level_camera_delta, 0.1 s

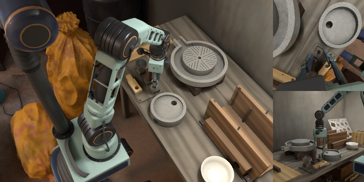R 70 993 771, 0 100 1, -23 1 -97, 46. Base. Camera 1070, -2 81 59, 100 2 0

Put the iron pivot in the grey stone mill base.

R500518500500500500500
